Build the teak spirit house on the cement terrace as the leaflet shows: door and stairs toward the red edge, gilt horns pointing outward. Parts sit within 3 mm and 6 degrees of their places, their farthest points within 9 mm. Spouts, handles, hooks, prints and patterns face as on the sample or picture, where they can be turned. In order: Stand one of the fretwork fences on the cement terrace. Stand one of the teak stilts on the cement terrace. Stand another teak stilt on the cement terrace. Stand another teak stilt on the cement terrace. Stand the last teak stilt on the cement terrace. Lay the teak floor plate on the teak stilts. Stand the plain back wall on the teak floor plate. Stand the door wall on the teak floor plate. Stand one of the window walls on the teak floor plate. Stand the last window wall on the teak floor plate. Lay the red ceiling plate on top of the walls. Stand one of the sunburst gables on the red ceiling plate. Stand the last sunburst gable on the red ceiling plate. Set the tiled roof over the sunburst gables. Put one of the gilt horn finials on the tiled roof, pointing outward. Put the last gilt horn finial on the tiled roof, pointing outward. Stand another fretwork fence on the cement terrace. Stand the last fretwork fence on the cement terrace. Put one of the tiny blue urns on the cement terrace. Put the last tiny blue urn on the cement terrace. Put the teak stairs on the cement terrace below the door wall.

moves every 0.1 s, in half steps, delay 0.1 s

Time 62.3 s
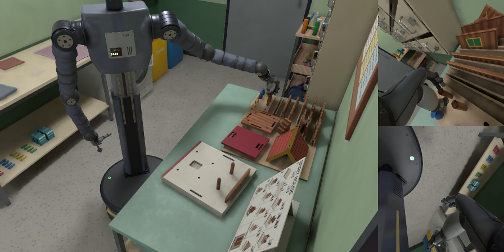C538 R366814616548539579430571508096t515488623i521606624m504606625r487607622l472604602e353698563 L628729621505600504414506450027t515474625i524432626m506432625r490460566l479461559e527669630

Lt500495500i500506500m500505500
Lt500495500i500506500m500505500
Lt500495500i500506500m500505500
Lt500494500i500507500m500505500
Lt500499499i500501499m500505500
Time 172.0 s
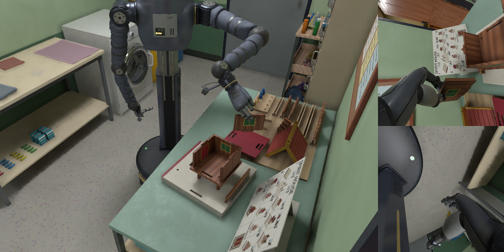C538 R428814691566539564434571525096t515488623i521606624m504606625r487607622l472604602e401698643 L563674490565576501494504600003t515463625i524446626m506443625r490458556l478458551e582625575

L417510440500524500500
L416512442500524500500
L416514442499526501500e438492462
Re500500500 L419516442499526501500e433486466
L421512445499524501500e432486468
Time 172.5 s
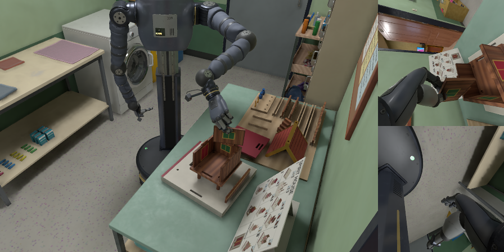C538 R428814691566539564434571525096t515488623i521606624m504606625r487607622l472604602e400699643 L538677471563576484520504598003t515463625i524446626m507443625r490457556l478458551e566625564

L428512449499520501500e433494475
L449508463499516501500
L468506478500510500500
L488504490
L496500498499502501500
